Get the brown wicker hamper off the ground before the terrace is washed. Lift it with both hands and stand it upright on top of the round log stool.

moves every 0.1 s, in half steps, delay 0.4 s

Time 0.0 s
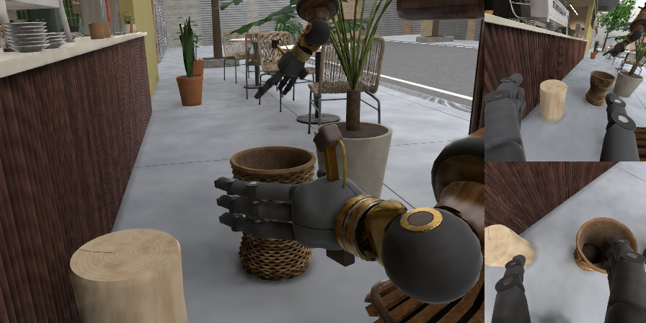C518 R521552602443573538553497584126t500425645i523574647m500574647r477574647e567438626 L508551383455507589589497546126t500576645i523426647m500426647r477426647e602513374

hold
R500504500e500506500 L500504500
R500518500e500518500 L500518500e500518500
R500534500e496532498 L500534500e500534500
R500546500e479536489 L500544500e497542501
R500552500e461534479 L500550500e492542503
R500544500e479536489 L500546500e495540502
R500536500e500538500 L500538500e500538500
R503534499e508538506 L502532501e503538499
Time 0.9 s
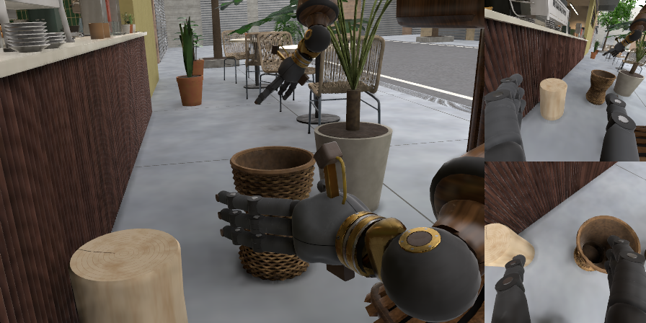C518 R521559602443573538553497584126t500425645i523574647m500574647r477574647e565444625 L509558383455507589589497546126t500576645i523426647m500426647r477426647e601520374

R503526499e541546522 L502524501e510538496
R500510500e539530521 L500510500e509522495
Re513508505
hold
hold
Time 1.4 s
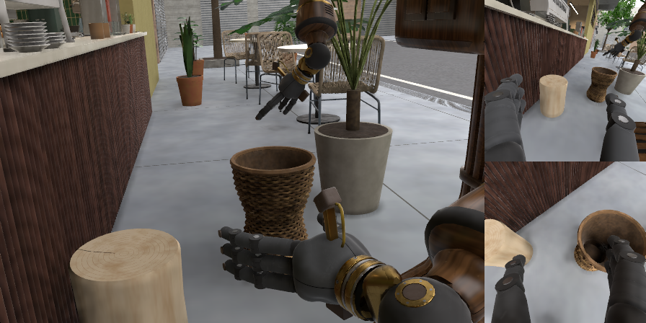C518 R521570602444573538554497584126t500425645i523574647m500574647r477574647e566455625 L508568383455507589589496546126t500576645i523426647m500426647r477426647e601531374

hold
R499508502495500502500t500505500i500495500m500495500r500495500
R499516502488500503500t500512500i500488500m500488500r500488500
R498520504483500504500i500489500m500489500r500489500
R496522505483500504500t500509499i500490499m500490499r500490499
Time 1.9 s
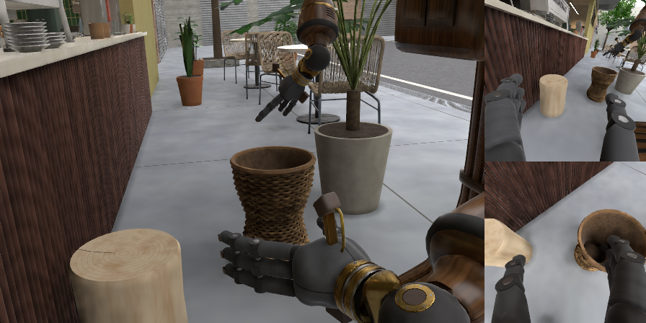C518 R521570602444573538553497584126t500425645i523574647m500574647r477574647e567456626 L508568383455507589589496546126t500576645i523426647m500426647r477426647e602531374

R496526505482500506500t500507499i500490499m500490499r500490499
R498528506480498507500t500506500i500489500m500489500r500489500
R497528507478496506500t500506500i500488500m500488500r500488500e591546526
R500528511479496508500t500507500i500487500m500487500r500487500e590548519
R503530514478492510500t500508500i500489500m500489500r500489500e551528508
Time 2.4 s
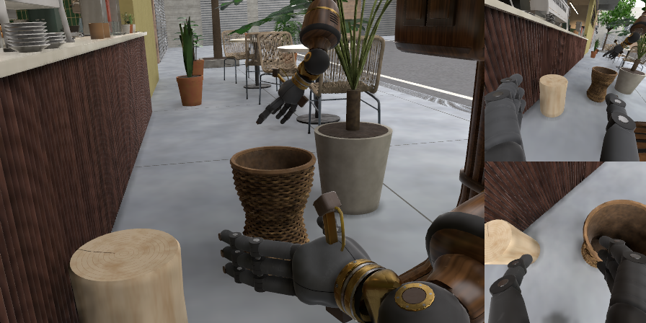C518 R520576603441576528554512584102t500438645i523558647m500558647r477558647e576461630 L508568383455507589589497546126t500576645i523426647m500426647r477426647e601531374

R500532520481490509500t500509500i500495500m500495500r500495500e552528505
R501534524484490506500t500510500i500496500m500496500r500496500e573542503
R506534526486488507500t500510500i500498500m500498500r500498500e577552498
R509534530489484506500t500501500i500498500m500498500r500498500e570552493
R510536533492482503500t500511499i500492499m500492499r500492499
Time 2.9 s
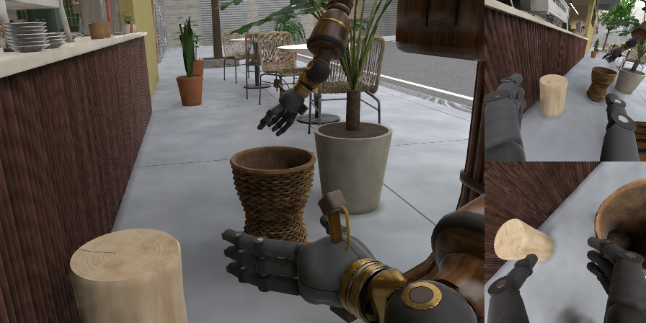C518 R519584606434574509547532582077t500447645i523542647m500542647r477542647e595471634 L509568383454507589589497546126t500576645i523426647m500426647r477426647e602531374

R509540536497482501500t500504499i500499500m500499500r500499500
R508540538502482501500i500501500m500501500r500501500
R505532530503486499500t500501500
R500522522503490499500
R494518519504492500500
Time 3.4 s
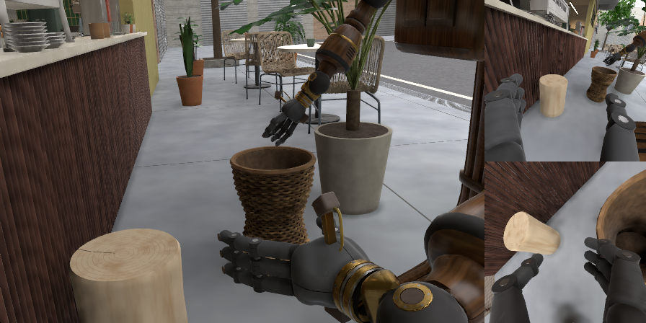C518 R521593613431572493535541584062t500457645i523537646m500537646r477537646e610482632 L508568383455507589589496545126t500576645i523426647m500426647r477426647e602531374

R498518521505492498500
R498520525506492496500
R494528534508490497500
R491536537508490497500
R489538530506494496500
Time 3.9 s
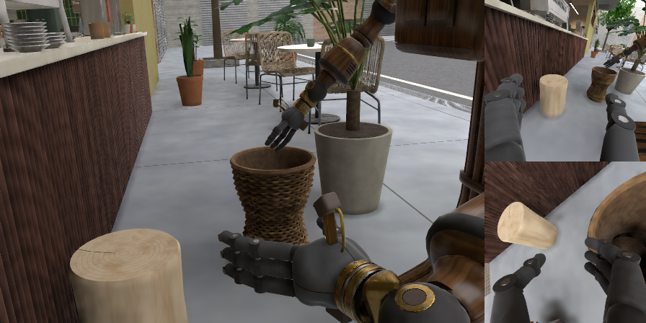C518 R521602621433573487524538590062t500459645i523539646m500539646r477539646e619496627 L508568383455507589589497546126t500576645i523426647m500426647r477426647e602531374

R489536521506496496500
R490532509503496497500
R494526500
R498512499501500498500
R500502500
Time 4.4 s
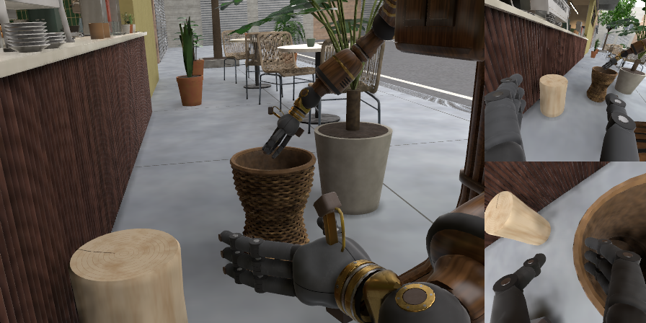C518 R519610629436576487518532593062t500459645i523539646m500539646r477539646e618507622 L509568383455507589589497546126t500576645i523426647m500426647r477426647e602531374

hold
hold
R494524504
R488548508
R485558509
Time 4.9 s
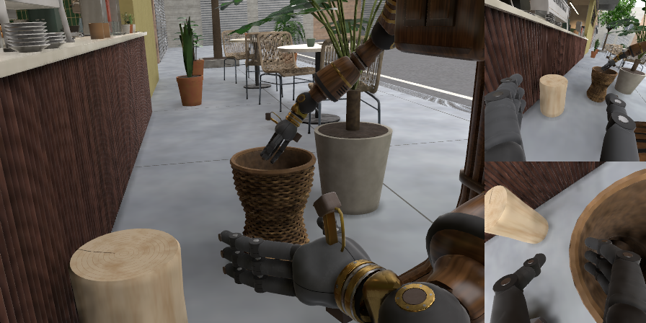C518 R518615629438577487518531594062t500459645i523539646m500539646r477539646e616514617 L509568383455507589589497546126t500576645i523426647m500426647r477426647e602531374

R487560510t500504500i500496500m500496500r500496500
R488560508t500512500i500488500m500488500r500488500
R488558508t500512500i500488500m500488500r500488500
R488552508t500512500i500488500m500488500r500488500
R489542506t500512500i500488500m500488500r500488500
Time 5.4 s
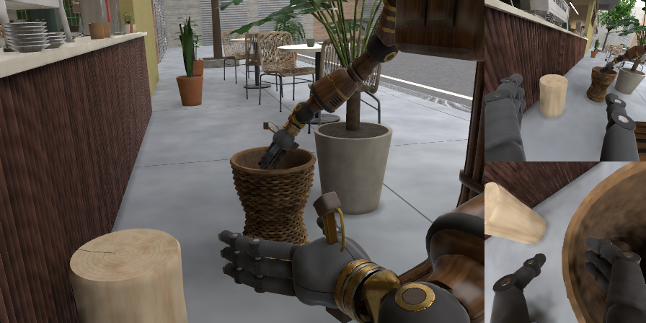C518 R515627631438577486517531593062t500460645i523539646m500539646r477539646e608526608 L508568383455507589589497546126t500576645i523426647m500426647r477426647e602531374

R495524502t500512500i500488500m500488500r500488500
Rt500504500i500499500m500499500r500500499
Rt500510496i500498498m500498498r500494497
Rt500521490i500493496m500493496r500487495
Rt500528486i500488495m500487495r500481494
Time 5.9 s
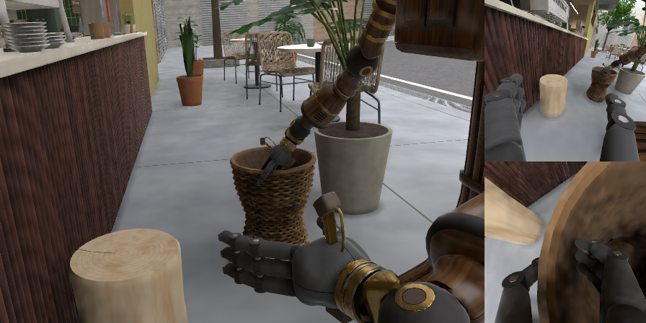C518 R512639633437577486517531594028t500475645i523521647m500521647r477524647e590533598 L508569383455507589589496546126t500576645i523426647m500426647r477426647e602531374

Rt500525488i500488496
Rt500525489i500485496m500486496r500479494
hold
hold
R496490490496496500500
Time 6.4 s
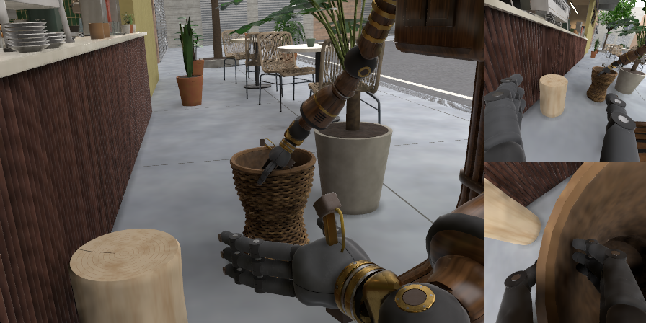C518 R512640632438577488518529594022t500480643i523520645m500519645r477525646e590533597 L508569383455507589589496546126t500576645i523426647m500426647r477426647e602531374

R487482475496494500500
R477480458495490502500
R469482446494488504500t500523489i500484494r500477492
R466486431494488504500
R463490423495486502500
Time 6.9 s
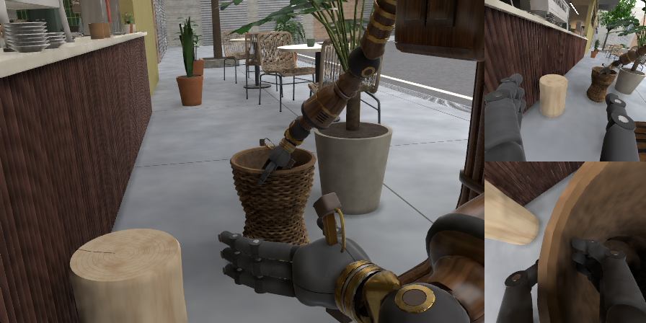C518 R512640631439578489519528594021t500481643i523520646m500519646r477525646e593533598 L508569383455507589589496546126t500576645i523426647m500426647r477426647e602531374

R465492413495484502500
R467488408495482502500
R470486401493480501500
R473490400493480501500
R478492397496478500500t500522490m500485494
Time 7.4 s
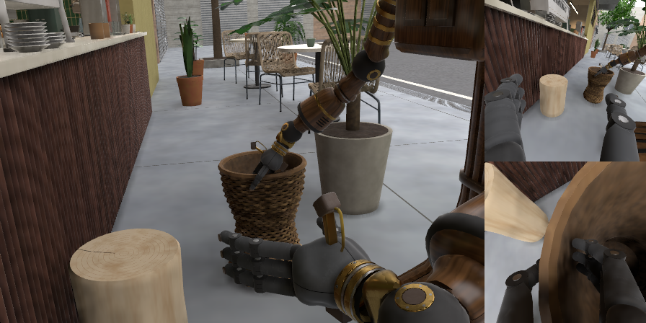C518 R503638615439578484510528596021t500481643i523520646m500519646r477525646e596536595 L508568383455507589589496546126t500576645i523426647m500426647r477426647e602531374

R483492397496478500500
R487492397493478501500
R493492397493478501500
R500492398496478500500
R506494398496476500500
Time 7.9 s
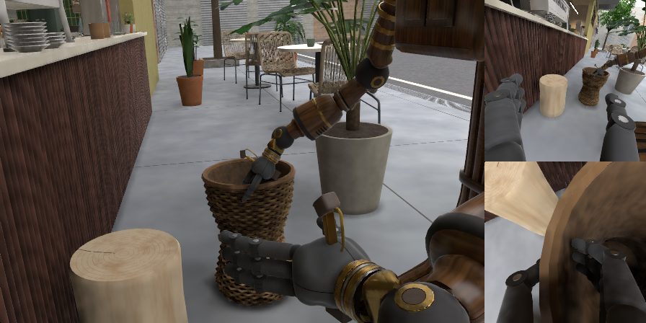C518 R495638585443578474494528596020t500482643i523519645m500519646r477525646e596542585 L508568383455507589589496546126t500576645i523426647m500426647r477426647e602531374

R512494401494476500500
R518494401494476500500
R524494402494474500500
R530494404494474498500
R535494406494474498500
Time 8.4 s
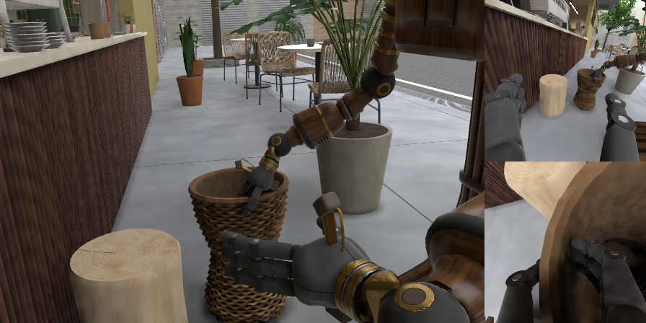C518 R496637557449578463475528593020t500482643i523519645m500519646r477525646e598547573 L508568383455507589589496546126t500576645i523426647m500426647r477426647e602531374

R541496409494474500500t500521491r500477492
R546496411496472498500
R550496413496472498500
R557496418494472498500
R561496422494472498500
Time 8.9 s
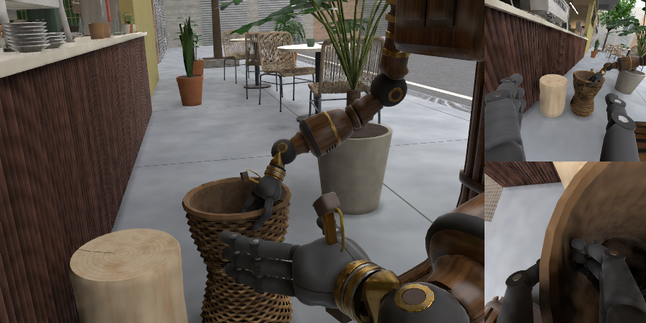C518 R503637533458578453457528586020t500482643i523519645m500519646r477525646e602550563 L508568383455507589589496546126t500576645i523426647m500426647r477426647e602531374

R568494427494470498500
R572496433495470496500
R574496438495470496500
R576496443495470496500
R575496451497472497500
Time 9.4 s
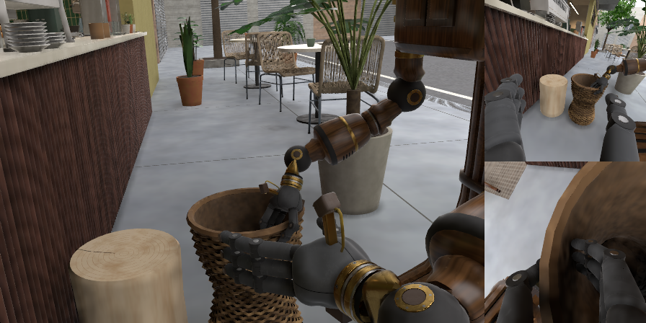C518 R520637507472578444435528571020t500482643i523518645m500519645r477524646e612551549 L508568383455507589589496546126t500576645i523426647m500426647r477426647e602531374

R569498460497474497500
R561498469495478496500
R552498479495480496500
R542502483498484495500
R531504487498486495500
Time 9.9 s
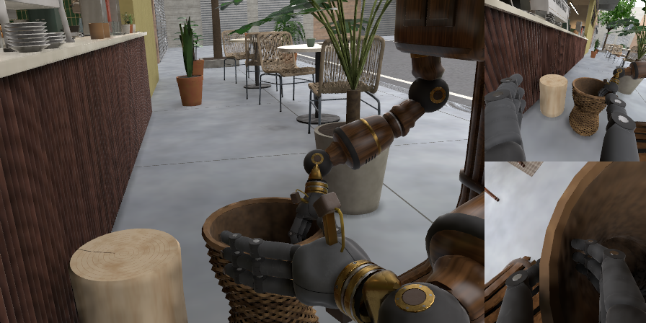C518 R539637494486578439421528554020t500482643i523518645m500519645r477524646e621550541 L508568383455507589589496546126t500576645i523426647m500426647r477426647e602531374

R520504493
hold
hold
hold
R501500498t500511496i500493498m500493498r500488497
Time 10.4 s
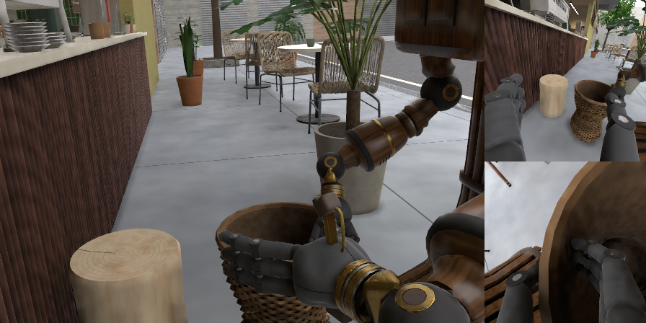C518 R551638488494578438414528543020t500481643i523518645m500519645r477524646e627548536 L508568383455507589589496546126t500576645i523426647m500426647r477426647e602531374

Rt500499500i500499500m500499500r500499500
R500500500t500499500i500502500m500502500r500501500
Rt500499499i500503500m500503500r500503500
Rt500499499i500504500m500504500r500504500
Rt500493500i500509501m500508500r500508500
Rt500490501i500509502m500509501r500506500
Rt500490501r500503500
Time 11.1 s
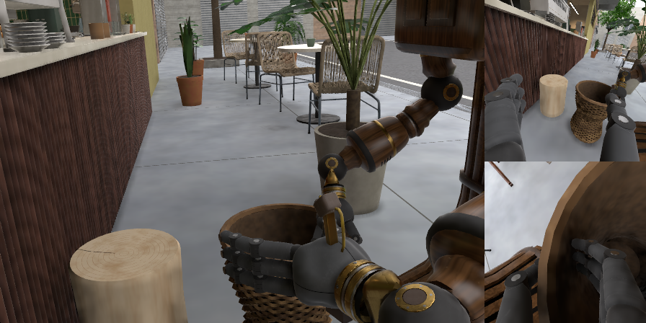C518 R551638488495577437414529543025t500477644i523519645m500520646r477525647e627549536 L509568383455507589589497546126t500576645i523426647m500426647r477426647e602531374

Rt500493500i500504501m500504501
Rt500495500i500503500m500502500
R503484503t500492500i500509500m500509500r500507500 L502504512499500497500t500491500i500509500m500509500r500509500
R509456510t500494500i500509500m500509500 L505512535498498495500t500488500i500512500m500512500r500512500
R513432516t500496500 L508520558495496491500t500489500i500511500m500511500r500511500
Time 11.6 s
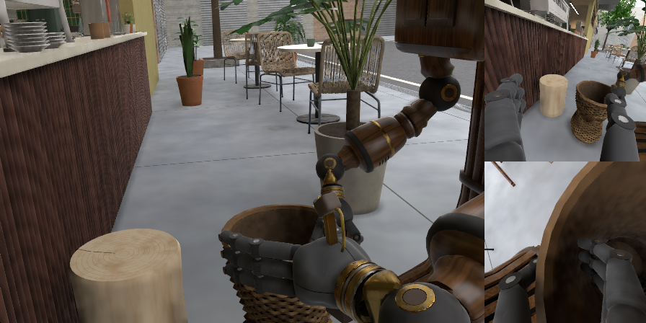C518 R551638488496577436414530542046t500466645i523529647m500530646r477532647e626549537 L509568383455507589589497546126t500576645i523426647m500426647r477426647e602531374

R514416523r500503500 L511526572494494489500t500491499i500511499m500511499r500511499
R513418531498508499500 L511530576494494489500t500493500i500511500m500511500r500511500
R511432535498522499500 L511532581495494487500t500494500i500511500m500511500r500511500
R507446540498532499500t500502500i500499500m500499500r500499500 L511534583493494486500t500494500i500512500m500512500r500512500
R502454546498536499500t500508500i500496500m500496500r500496500 L511536583491494485500t500493500i500512500m500512500r500512500
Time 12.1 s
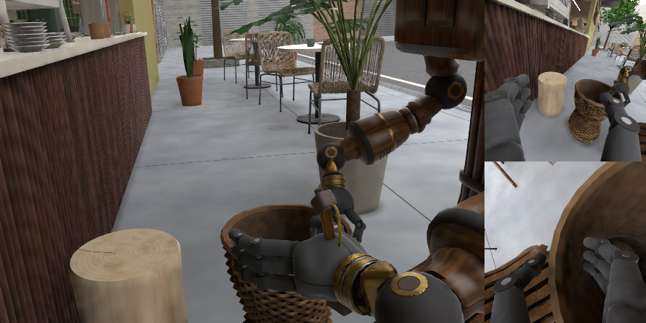C518 R553629490496577437414530542061t500459645i523538647m500538647r477538647e631547537 L509571390454511588588494547110t500565645i523437647m500437647r477437647e607534376

R499462554499536497500t500503500i500498500m500498500r500498500 L511536583492494483500t500492499i500512500m500512500r500512500
R494470560499536497500t500509498i500495499m500495499r500495499 L509538582492492483500t500491499i500505500m500505500r500505500
R491478568498536499500t500498500i500500499m500499500r500500499 L508540579490492483500t500490500i500505500m500505500r500505500
R489484573498536499500i500501500m500501500r500501500 L508540579490494483500t500490500
R486492579498536499500t500496501 L508542579491492481500t500489500
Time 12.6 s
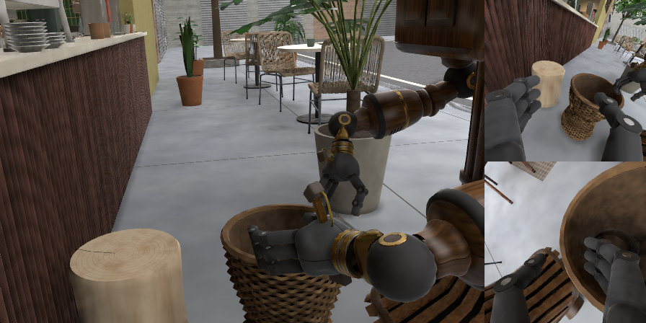C518 R555610502481577439428531562057t500462645i523537647m500537647r477537647e648541549 L513582415451524584583485553082t500555645i523456647m500456647r477456647e621543389

R484500580498536499500m500501500 L506544578489492480500t500494500i500505500m500505500r500505500
R481506581500536500500 L506546578488492477500t500498500i500501500m500501500r500501500
R479514580500536500500 L503548575489490476500t500495500i500503500m500503500r500503500
R477520575500536500500 L501552570487490475500t500498500i500499500m500499500r500499500
R477524569500538500500 L501554564485490474500
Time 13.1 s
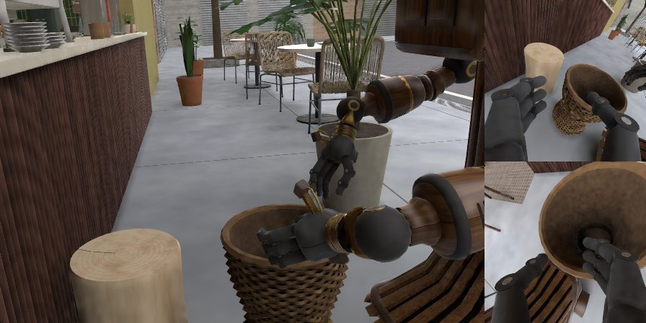C518 R552606520465577446451533580056t500463645i523537646m500536646r477537646e652535567 L515593435450538578576477560064t500544645i523462647m500462647r477462647e625548404

R480530557500536500500 L499550554487490475500
R481534540501534498500 L495546542488490477500
R484534523501530498500 L494540530489492480500
R487530510500524500500 L496534520490494483500
R492522503500516500500 L497520512492496488500
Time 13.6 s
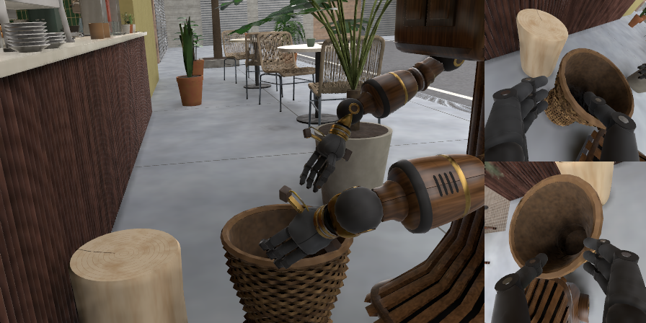C518 R545611544448576462485535592057t500462645i523537646m500537646r477537647e650529584 L516609457455560566562468571057t500539645i523464647m500464647r477464647e623551430

L500508504
hold
hold
hold
R492528494500502500500 L495528511501498498500
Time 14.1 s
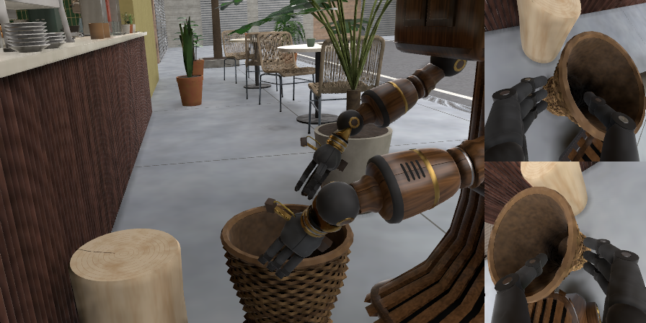C518 R541618549442577474505536593057t500462645i523537646m500537646r477537647e649533578 L514618463461571558553465578058t500539645i523464647m500464647r477464647e619551437

R481558488t500504500i500496500m500496500r500496500 L491556520t500496500i500504500m500504500r500504500
R476568485t500512500i500488500m500488500r500488500 L488566523t500488500i500512500m500512500r500512500
R478566486t500512500i500488500m500488500r500488500 L488566523t500488500i500512500m500512500r500512500
R483558489t500512500i500488500m500488500r500488500 L489558521t500488500i500512500m500512500r500512500
R487548490t500513500i500488500m500488500r500488500 L492550514t500500499i500513500m500513500r500513500
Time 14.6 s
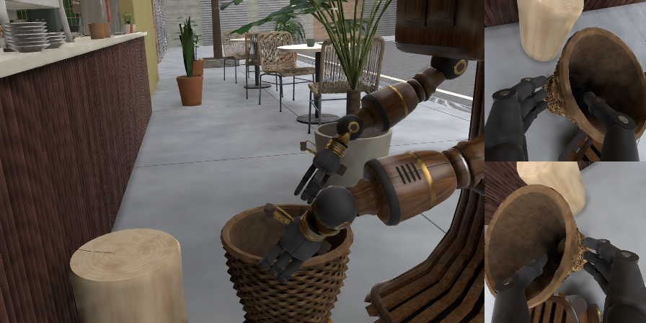C518 R539625548441577475507536593056t500462645i523536647m500536646r477537647e646537573 L514625466462572558552465578057t500539645i523464647m500464647r477464647e615551438

R492528494t500504500i500498500m500499500r500498500 L495528507t500496498i500501499m500501499r500501499
Rt500507498i500498499m500497499r500497499 Lt500488496i500503498m500503498r500503498
Rt500515493i500494497m500492497r500492497 L501500498t500472491i500510496m500510496r500510496
Rt500519491i500491496m500489496r500489496 Lt500471489i500513496m500513496r500513496
Rt500523488i500489496m500487495r500487495 Lt500474490i500512497m500513496r500512497
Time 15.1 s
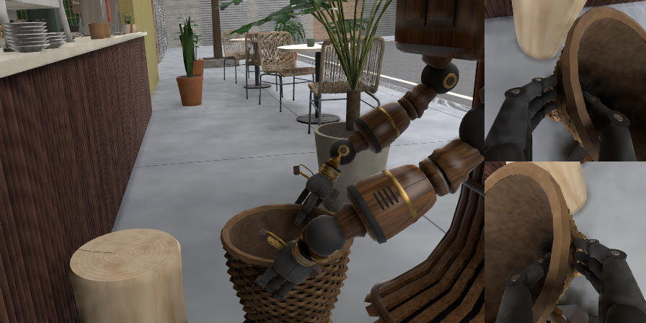C518 R535639545441577475507535593026t500478645i523520647m500522647r477522647e637543565 L511639471462572558552465578033t500531645i523481647m500481647r477481647e605550438

Rt500524487i500491497m500486495r500487495 Lt500474489i500512496m500515495r500513496
Rt500526487i500489497m500484495r500485495
R499498502500500500500
hold
hold
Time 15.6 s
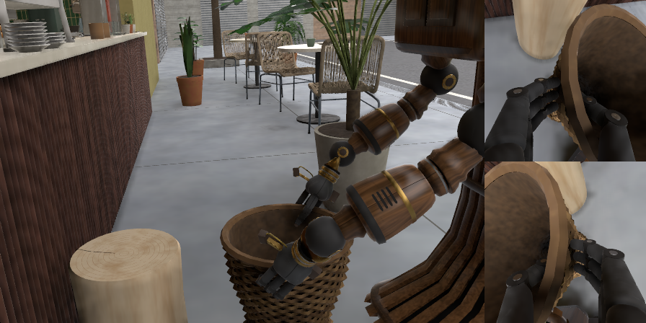C518 R535639544441577475507535593021t500481643i523516644m500520646r477520645e637543565 L511639471461572557551465579023t500522643i523483645m500482645r477483645e605550439

R498484499 L498486495
R494468498 L492470492
R483452495 L481452490
R473446491 L474444485
R464438487497498501500 L467436480504500502500
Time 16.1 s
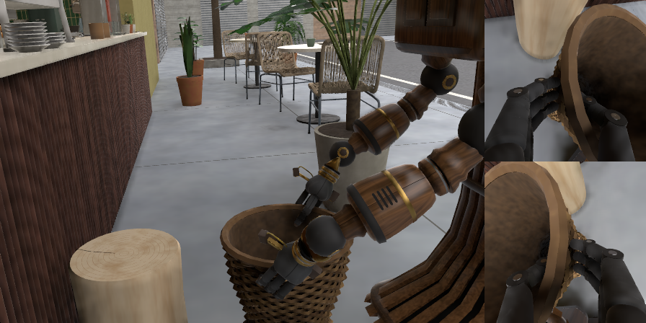C518 R534639544441577476507535594021t500481643i523516645m500520646r477519645e637543565 L511639471461572557551466579023t500522643i523483645m500482645r477483645e606550439

R455430483497496501500 L463428475
R451418483499494502500 L463418474502498501500
R451408483499492502500 L464406472502496501500
R452400484497492501500 L468400473504496502500
R456398486497494501500 L472396475504498502500
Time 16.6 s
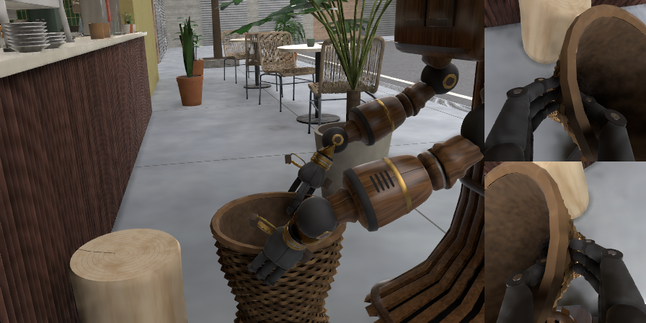C518 R526625541442578475506535594021t500481644i523515645m500520646r477519645e637543566 L504625467460572556550466580023t500522643i523483645m500481646r477482646e607550439

R460396487497494501500 L475394476504498500500
R462394486497492501500 L477392477504496500500
R463392484497492501500t500527486i500490496r500487496 L478392475502496501500
R466392483497494501500 L480392474502498501500
R467394482499494502500 L481392473504498502500
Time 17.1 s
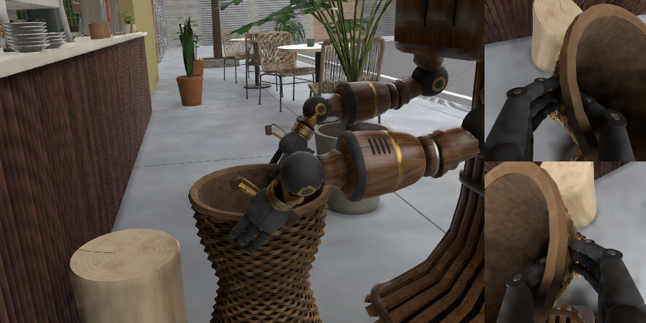C518 R515602537443578472501534594021t500481644i523515645m500519646r477519645e632544568 L497602462457572554546466582023t500522643i523483645m500481646r477482646e607550439

R466394479499492502500 L483392469504496502500
R465396474497492501500 L483392464504496502500
R467396471497492501500 L483394463502496501500
R468396467497494501500 L485396459502498501500
R469396465497494501500 L484396456504498502500
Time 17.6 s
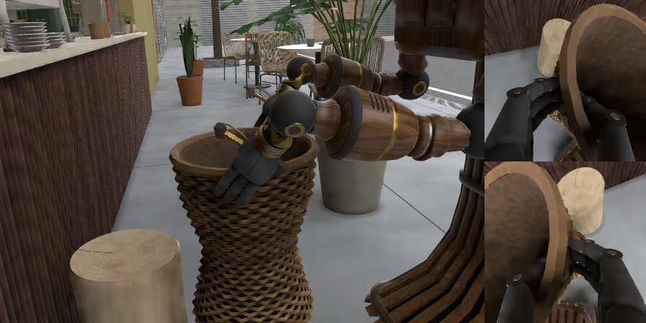C518 R504572531445578469495534594021t500481644i523515645m500519646r477519645e616547570 L490572455453572551540466585023t500522643i523483645m500481646r477482646e601549436

R464400467499492502500 L479396458504496500500
R454402474499492502500 L471400466503496499500
R439412490498494499500 L458410482502496501500
R425424507497494501500 L442422497504498502500
R415444527497494501500 L432442517504498502500
